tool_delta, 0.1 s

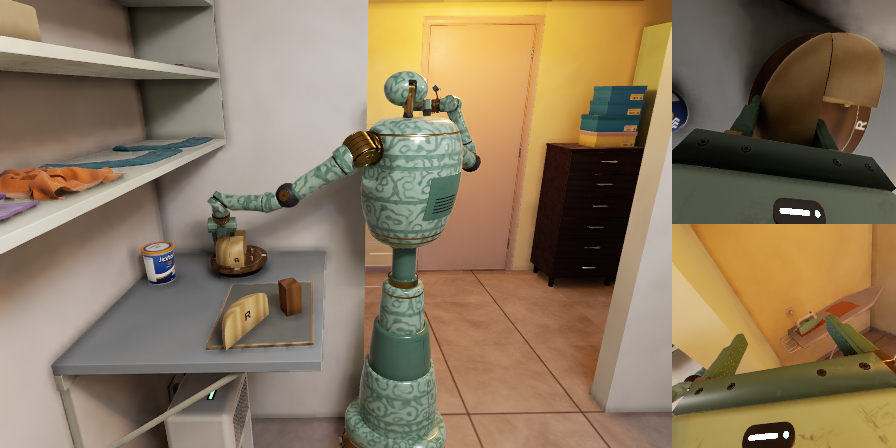R 345 75 2062, -94 7 34, 34 18 92, 110. L -477 600 1617, -9 93 35, 99 3 15, 58. Base. Camera 718, 0 31 95, 100 1 0

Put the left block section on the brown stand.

R500499503500500500500 L494505514498498500491 B500500500
